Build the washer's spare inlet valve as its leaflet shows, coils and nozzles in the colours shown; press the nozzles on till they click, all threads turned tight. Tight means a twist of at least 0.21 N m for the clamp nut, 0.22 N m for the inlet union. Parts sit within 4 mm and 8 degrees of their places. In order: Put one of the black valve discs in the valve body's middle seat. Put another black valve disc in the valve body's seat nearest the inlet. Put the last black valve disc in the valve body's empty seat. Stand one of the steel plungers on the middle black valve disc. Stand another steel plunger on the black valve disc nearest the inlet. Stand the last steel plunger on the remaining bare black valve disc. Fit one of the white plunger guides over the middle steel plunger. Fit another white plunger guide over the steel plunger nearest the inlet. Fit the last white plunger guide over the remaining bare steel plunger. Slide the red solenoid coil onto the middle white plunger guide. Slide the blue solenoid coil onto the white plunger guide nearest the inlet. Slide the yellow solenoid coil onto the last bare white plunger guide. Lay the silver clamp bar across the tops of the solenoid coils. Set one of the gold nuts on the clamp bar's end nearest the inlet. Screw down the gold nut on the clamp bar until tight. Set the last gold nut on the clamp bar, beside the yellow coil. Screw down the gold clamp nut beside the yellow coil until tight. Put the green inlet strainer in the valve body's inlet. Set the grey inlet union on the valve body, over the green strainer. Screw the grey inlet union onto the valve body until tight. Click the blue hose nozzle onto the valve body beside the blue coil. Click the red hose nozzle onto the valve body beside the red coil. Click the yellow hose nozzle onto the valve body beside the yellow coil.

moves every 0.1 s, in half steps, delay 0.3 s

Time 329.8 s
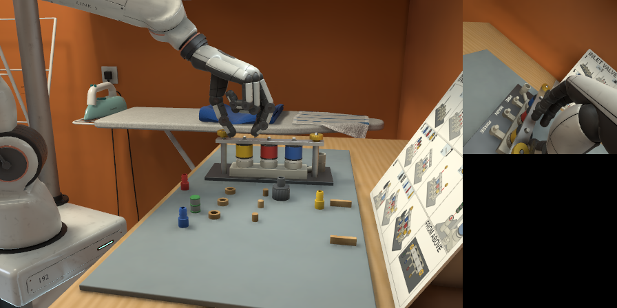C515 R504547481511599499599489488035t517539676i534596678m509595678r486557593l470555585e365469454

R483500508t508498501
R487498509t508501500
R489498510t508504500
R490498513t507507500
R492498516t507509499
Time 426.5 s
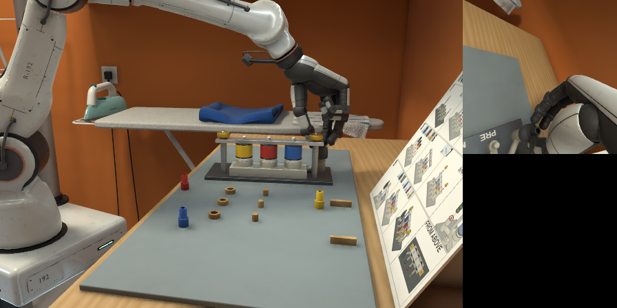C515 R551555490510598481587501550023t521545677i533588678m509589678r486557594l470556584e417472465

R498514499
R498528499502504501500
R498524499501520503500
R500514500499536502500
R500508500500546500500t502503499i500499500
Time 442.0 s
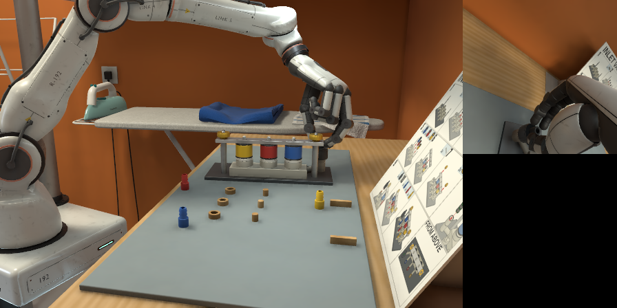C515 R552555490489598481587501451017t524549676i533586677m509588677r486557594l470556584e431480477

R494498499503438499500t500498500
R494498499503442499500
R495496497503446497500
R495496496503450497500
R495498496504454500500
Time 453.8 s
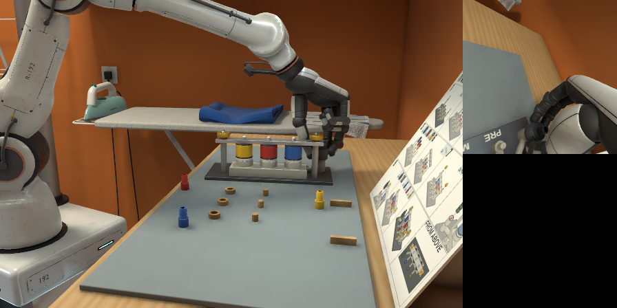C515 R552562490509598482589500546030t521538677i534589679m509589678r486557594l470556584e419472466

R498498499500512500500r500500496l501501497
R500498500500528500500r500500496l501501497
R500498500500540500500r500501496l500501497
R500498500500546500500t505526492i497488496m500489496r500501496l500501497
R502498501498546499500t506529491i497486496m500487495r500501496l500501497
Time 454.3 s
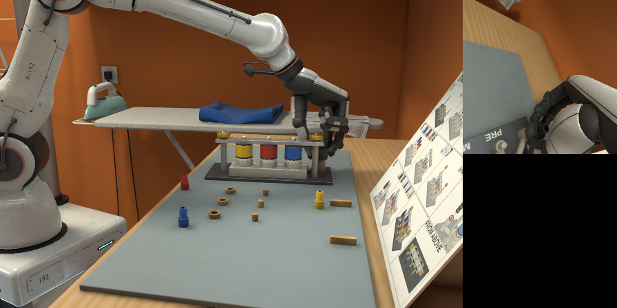C515 R551562490508598481590500543026t520542676i534589678m509589677r486557589l470557579e419472466

R502498501498546499500t507526492i497488496m500488495r500501496l500501497
R502496501497548501500t508530491i497487496m499487495r500501496l500501497
R502496501497548501500t510530491r499501497
R500498500497548501500r499502498
R501496498497548501500t513531490i498488496
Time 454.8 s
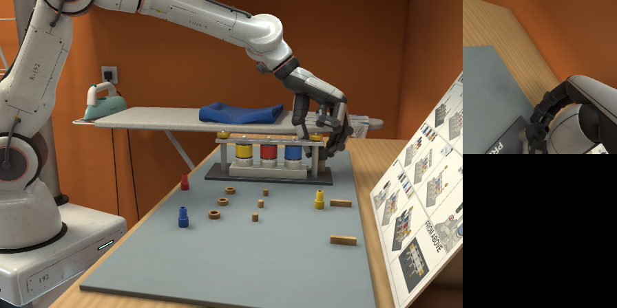C515 R552562490501598481600500504026t517541676i534588678m509589677r486558583l469558574e420473470

R502496501497548501500
R502496501497548501500
R502496501499548502500t517531490r500501499
R501496498499548502500
R499496497499538502500
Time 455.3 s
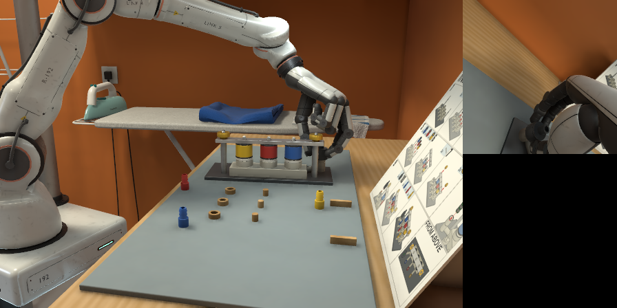C515 R552562490492598482592500461025t513542676i534587677m509588677r486560580l469559572e428478476

R499498497499520502500t518530490m499486494
R497498497499508502500
hold
Rt519530490m499485494
Rt511517496i498494498m499491497
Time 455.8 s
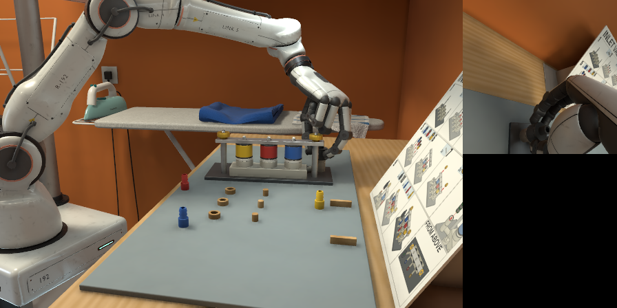C515 R552562490487598485574500433025t514542676i535586677m509590677r486561579l469559572e436484481

Rt501502500i500499500m500499500
Rt500499500i500501500m500501500
R496498498t500499500i500502500m500502500
Rt501499500i500502500m500502500
Rt501498500i500502500m500503500
Rt504497500i499506500m500504500r500498503l500499502
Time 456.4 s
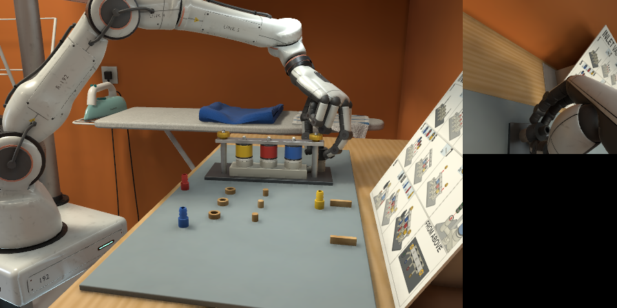C515 R552562490487598485574500432028t513540676i535587677m509591678r486561579l469559572e437485481

Rt506497500i499508500m500503500r500497509l501497508
Rt506499500r500499507l500499506
Ri499502501r500499504l500499503
Rr500500503l501498504
Rl501498505
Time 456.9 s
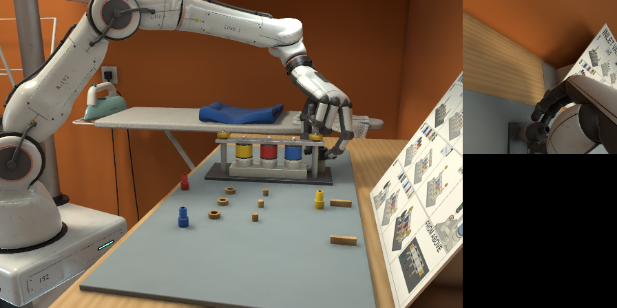C515 R552562490486598485573500432038t518536676i534595677m509596678r486558585l469557577e437485481

Rr500500503l501498504
Rr500500503l501500503
Rr500500503
R496496498500488500500r500500503
R495496497500462500500r500499502
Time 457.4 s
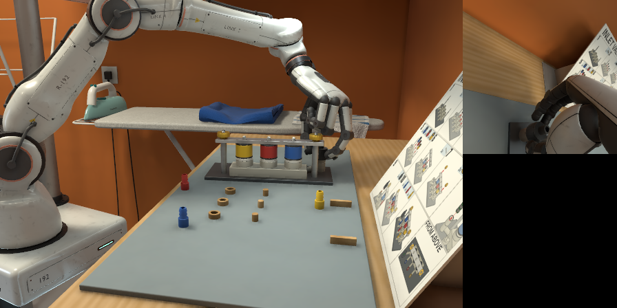C515 R552562490486598485573500432038t520537676i533596678m509596678r486558590l469555583e437485481

R493496497500442500500
R492496498501436498500
R493496501501434498500
R494496499502436496500
R494496499503438497500
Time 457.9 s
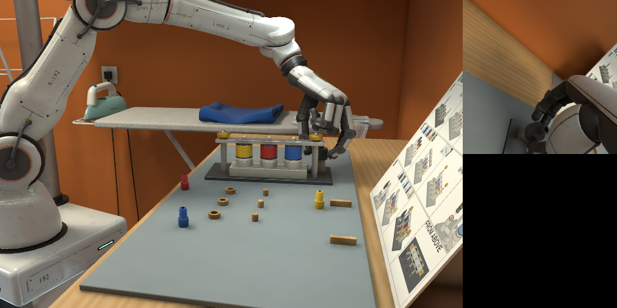C515 R552562490490598481590501457038t520537676i533596678m509596678r486557594l470555584e431480477

R494498499503440499500
R496498498503444499500
R496498498503450499500
R495496496503454499500
R496496498503462497500
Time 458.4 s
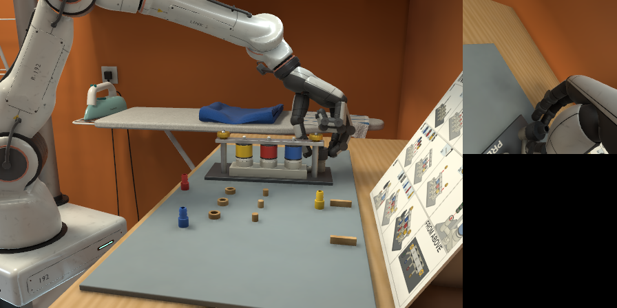C515 R551562490503598478598501520038t520537676i533596678m509596678r486557594l470555584e420473469

R498496499505478498500
hold
R498498499502500501500
hold
hold
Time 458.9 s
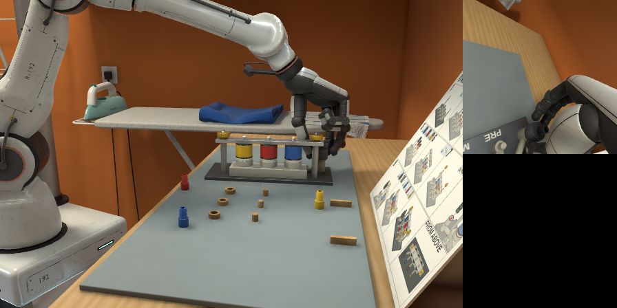C515 R551562490510598481589500546038t520537676i533596678m509596678r486557594l470555584e419472466

Rt501503501i500495500m500496500
Rt501504501i500494500m500495500
Rt501504500i500494500m500495500
Rt501500500i500494500m500495500
Ri500499499m500495500
Rm500495500
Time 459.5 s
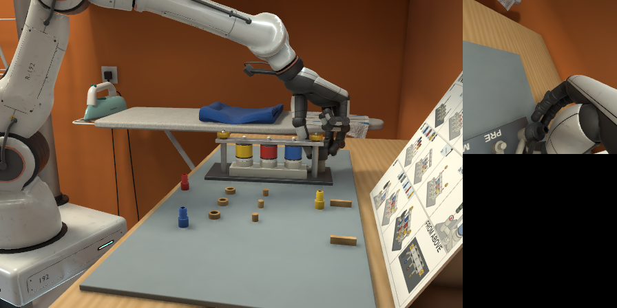C515 R551562490509598482589500545033t521538677i533592678m509593678r486557594l470555584e419472466

R496500498t501509498i499494499m500498499
Rt501519495i499489498m500494497r500500496l500501497
R496500498500506500500t502526492i498486496m499490495l501500496
R498500499500522500500t502522494i498488496m500491496r500500496l501501496
R498498499500538500500r500500496l501501496
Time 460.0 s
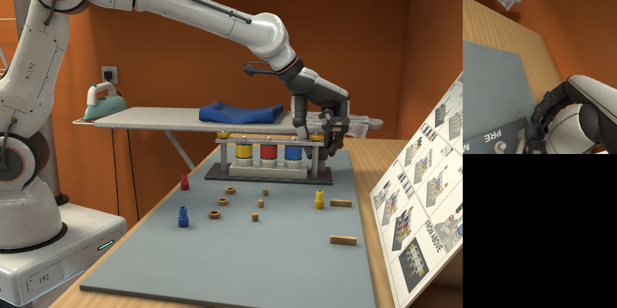C515 R552562490509598482589500545029t521539677i534589678m509589678r486557594l470555584e419472466

R500498500499546502500t505521495r500500496
R500498500497550501500t507524493i498487496m499488495r500501496l500501497
R500498500497550501500t510527492i498487496m499486494r500501496l500501497
R500496500498550499500t512530491i497485495m499485494r500501496l500501497
R501496498498550499500r499501496l500501497
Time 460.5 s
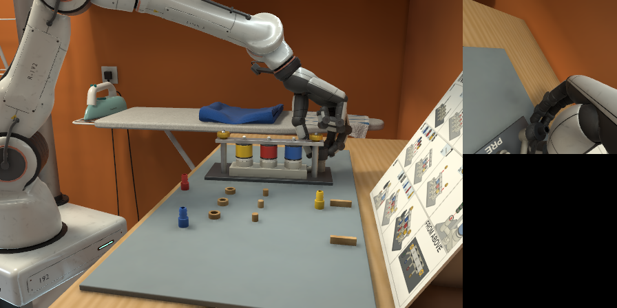C515 R551562490503598481598500518027t516540676i534587678m510589678r486557587l470557578e419473468

R501498498496552500500t513529491r499501497l500501497
R501498498497552501500t515529491i497488496r499502498
R500496496497552501500t517530491m498484493r500502498l500501498
R500496496497552503500t519530491m498483493
R500496496498548504500t520530491r500502499
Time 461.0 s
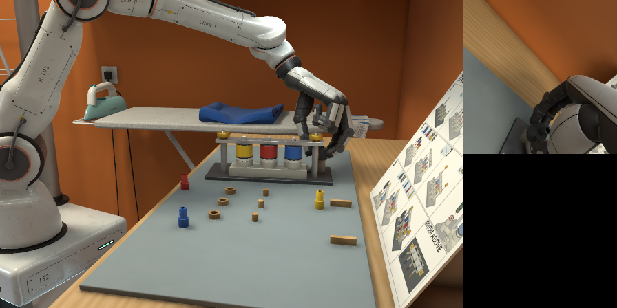C515 R552562491495598481596500473024t512542676i535584677m510590678r486558581l469558573e425476473

R497498497499532502500t522530491
hold
hold
Rt510522493i497492497m500486494
Rt503508498i499497499m500495498
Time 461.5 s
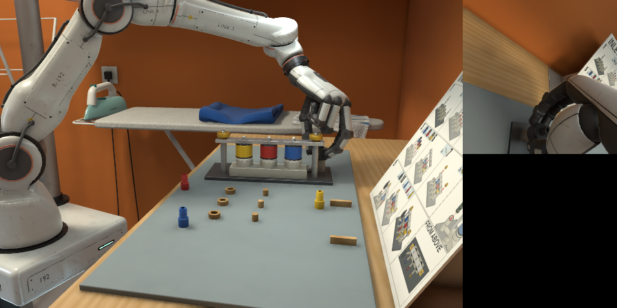C515 R552562491489598484581500441024t519542676i535583677m508591678r486561580l469559572e434482479

Rt500499500i500501500m500501500
Rt500499500i500501500
Rt500498500i499501500m500502500
Rt499499500i499501500m500503500
Rt500496500i499506500m500505500r500499502l500499502
Ri499509500m500503500r500500505
Rt501498500i499510500m500501500r500498505l501497507
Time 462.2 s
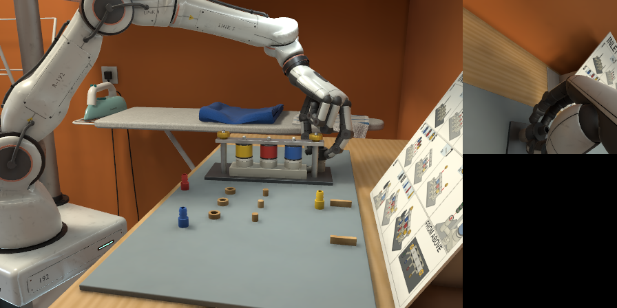C515 R552561490488598484580500439030t520538677i536587678m509593678r486561580l469559572e434483479

Rt502501500i499505500r500497509l501498505
Ri499500500l501498508
Rr499501505
Rr500500503l501499505
Rr500500503
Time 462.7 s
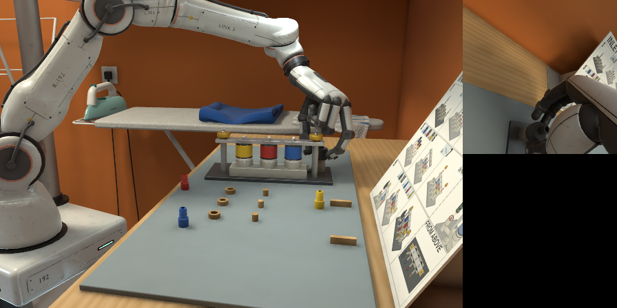C515 R552562490488598484580500440040t520536677i534597678m509596678r486559586l469556578e434483479

Rr500499502
R498494499r500499502
R498474499
R498450499
R496420498
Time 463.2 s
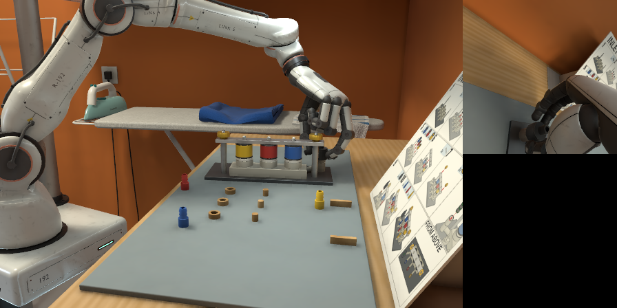C515 R552562490487598484580500440038t521537677i534595678m509596678r486558593l470555584e435483479

R491408491500502500500
R466420469501508498500
R438452443501514498500
R422480426500516496500
R419500423500518496500
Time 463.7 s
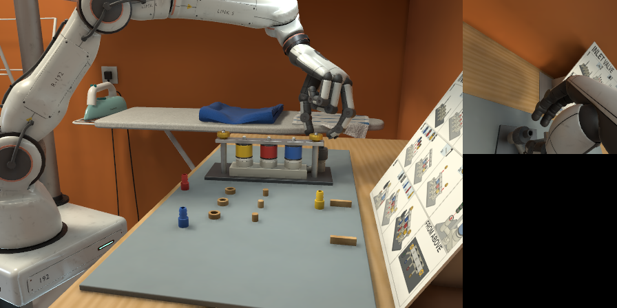C515 R551544489488598484579500439038t521537677i534595678m509596678r486557594l470555584e431480477

R417510422500520496500
R415514421499520497500
R415514421499522497500
R417516422499524497500
R418516420497524497500
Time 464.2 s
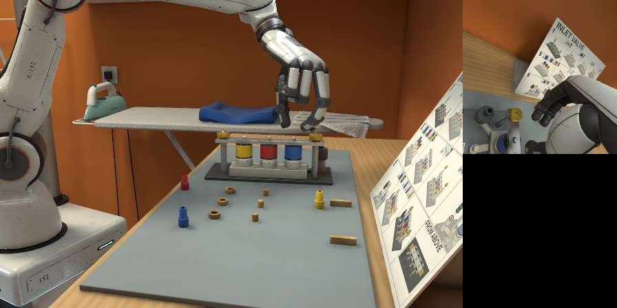C515 R532542472491599487569497428038t521537677i534595678m509596678r486557594l470555584e413471469

R416516419497524497500
R415514421497522497500
R417514422497522497500
R415516421497522497500
R417516422497522497500
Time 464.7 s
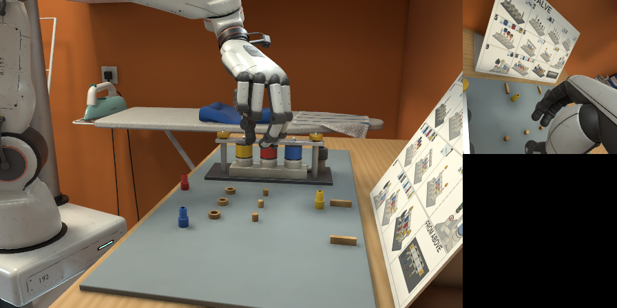C515 R510546451493599489553494415038t521537677i534595678m509596678r486557594l470555584e393466462

R419516423497520497500
R422516426496518498500
R431514435496514498500
R443510447496510500500
R458508461497508501500
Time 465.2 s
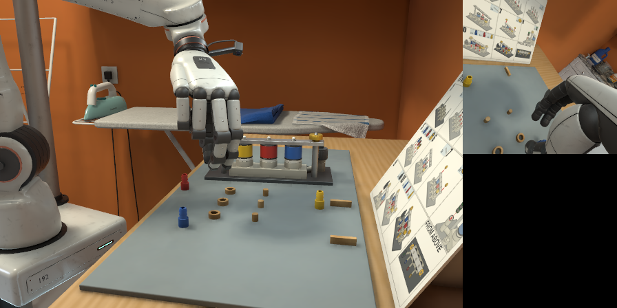C515 R488550431497599489535491407038t521537677i534595678m509596678r486557594l470555584e373467459

R471506471497506501500
R483504484
hold
hold
hold
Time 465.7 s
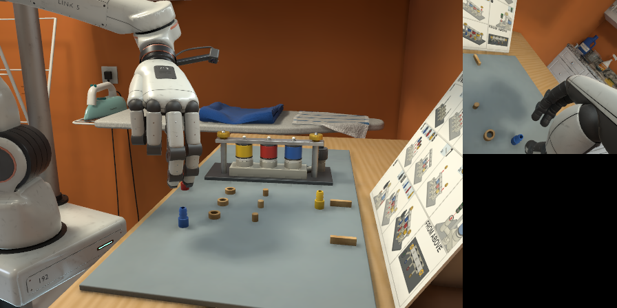C515 R475552418497599489526490404038t521537677i534595678m509596678r486557594l470555584e362470461

hold
hold
R501500498
hold
hold
hold
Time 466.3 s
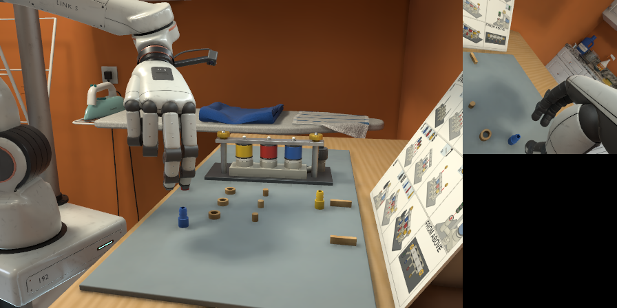C515 R474553418497599488526489404038t521537677i534595678m509596678r486557594l470555584e361470461

R509526500t500505500i500497500m500494499
R517552501
R514562502t500505500i500497501m500494500
R505558503t500504500i500497500
R500546500t500499500i500499500m500501500
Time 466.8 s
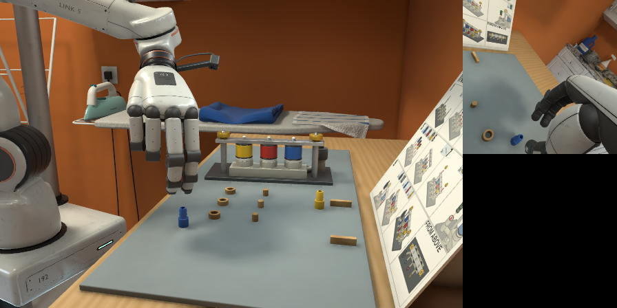C515 R475557418496599488526489404033t521539677i534594678m509593678r486557594l470555584e363469461

R498532499t500507499i500497499m500497499r500500498l500501499
R498516499t500501500i500498500m500499500r500501500l500501500
Rt500506499m500497499r500500499
Rt501512497i499494499m500494498r500501496l501501497
Rt500498500i500499500m500501500r500500501l501500501
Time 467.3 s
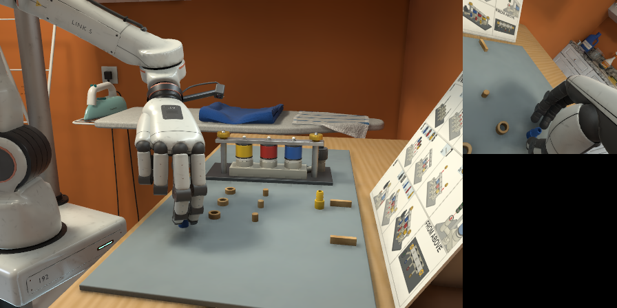C515 R477569418496599488526489404023t522545676i534590678m509589677r486557593l470555584e370467461

Rr500500501
Rl500499502
hold
hold
hold
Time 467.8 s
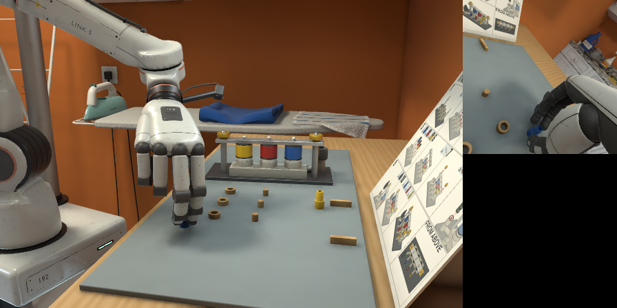C515 R477569418497599488526489404022t522545676i534588678m509589677r486557594l470556585e370467461

Rt500503500i500498500m500497500
Rt500504500i500496500m500496500
Rm500496500
Rt500503500i500496500m500496500
Rt500503500i500496500m500496500
Ri500496500m500496500
Rt500503500i500496500m500496500
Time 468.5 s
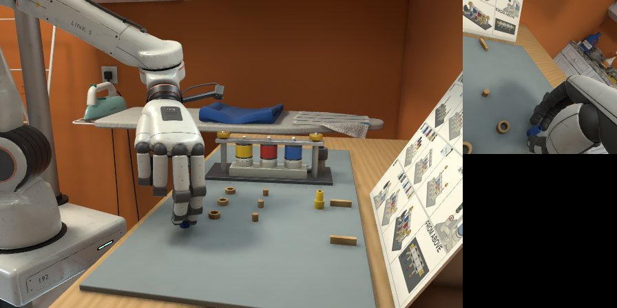C515 R477569418497599488526489404016t522548676i534585678m509585678r486557593l470555584e370467461

Rt499503500i500496500m500496500
Rt500503500i500495500m500496500
Rt500498500i500501500m500496500
Rm500496500
Rt500504499i499497499m500499499
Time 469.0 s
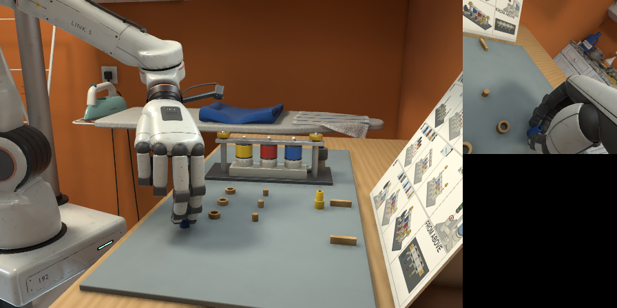C515 R477569418497599488526489404008t522551676i534580678m509579678r486557593l470555584e370467461

R500496500t501509498i499494499m500499499r500500497l501501497
R502478501500498500500t501510498r500500496l501501496
R506460507500496500500t501505499r500500496
R519448526500490500500t500506499m500497499r500500496l501501496
R536444547499484502500t501507498i499494498m500496498r500500496
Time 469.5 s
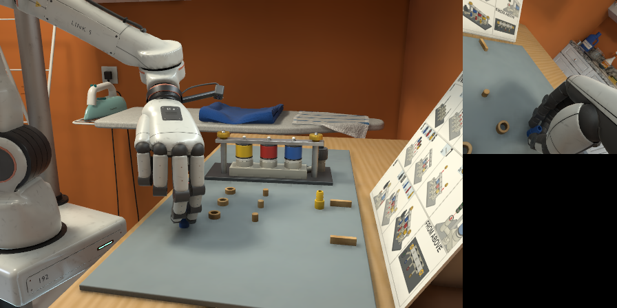C515 R477569418497599488526489404004t521552676i534578678m509576677r486557593l470556584e370467461

R550454565501482503500t501509498i499494498r500500496l500501497
R558466575501478503500t501510497i499493497m500496498r500501496l500500497
R562474581501474503500t501511497l500501497
R563478584502472501500t502511497i498492497r499501497l500501497
R562480581502472501500t502512496i497492497m500497499r499502498
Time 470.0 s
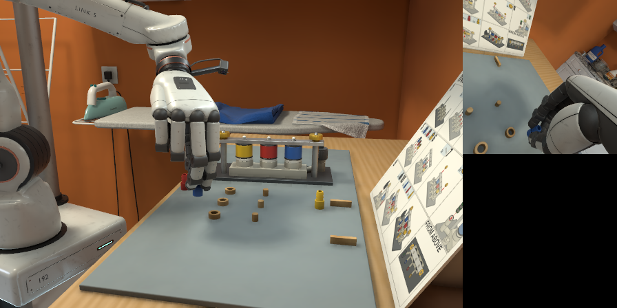C515 R484556428497599487536489407002t521553676i534578678m509574677r486557586l470557578e370468459

R562480581500472500500t502513496i497491497m500496499r499502498l500501498
R564478582500470500500
R564480582502470501500i498489497r500502498
R564478582502470501500
R562478581502470501500
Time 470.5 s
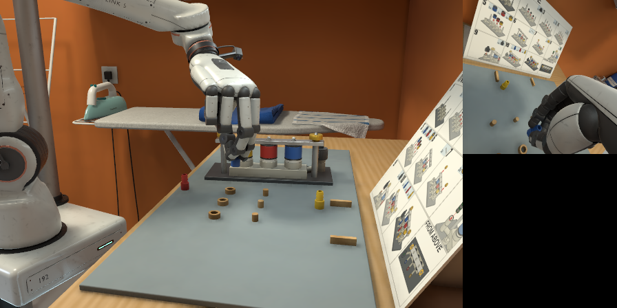C515 R503550452499599484560488421000t521555676i534578678m509573677r486560582l469559574e384466459

R561478583501470498500
R562480581501472498500
R562482581501474498500
R561490579501476498500
R554512573503480499500
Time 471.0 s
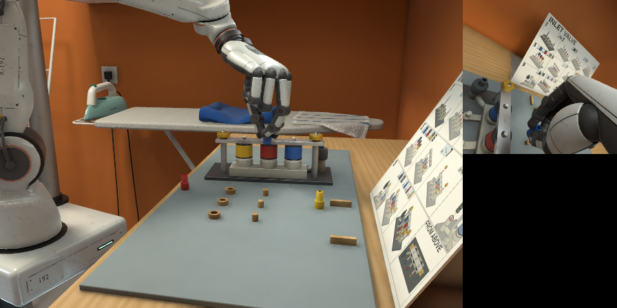C515 R519545472501599483578489438000t521555676i535577679m509573677r486561580l469559573e394466463

R545534560503484499500t503513496r500500499l500500499
R526552534501488498500
R510558511
R501550498
R499534497i496489496m499498499
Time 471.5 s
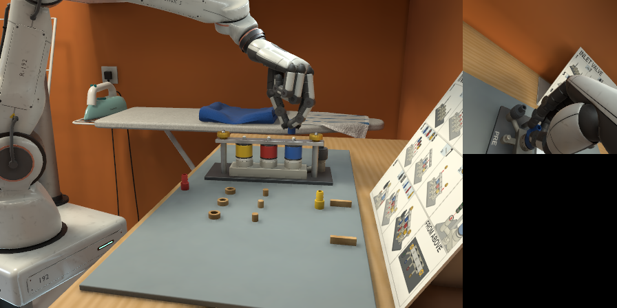C515 R536547493503598483589490456000t521555676i535577679m509573677r486561580l469559572e409470471

R498516499t503512496i497490496
R498506499t503509497i497491496m500500499
hold
Rm501500500
hold
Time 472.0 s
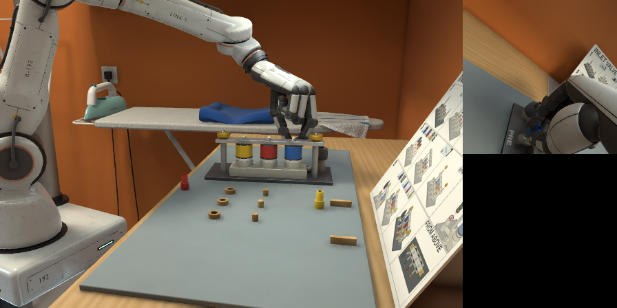C515 R536557494504599483590489457000t521555676i534577679m508573677r486561580l469559572e411470472

hold
hold
hold
R496498498
hold
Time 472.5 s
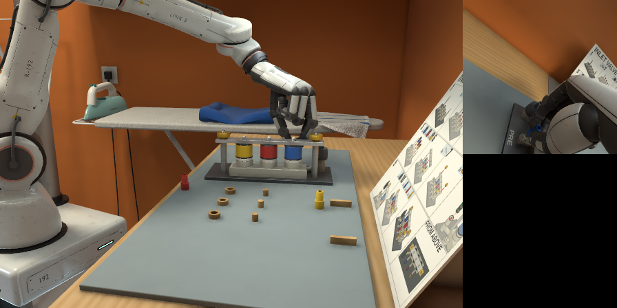C515 R536557494504599483590489457000t522554676i534577678m509573677r486561580l469559572e411470472

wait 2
R496502498501496498500m500501500
R495506497504492495500
R493506497505490494500
R495506497504492495500t503510497i497490496
R496508500503496497500t503511497i497489496m500499500
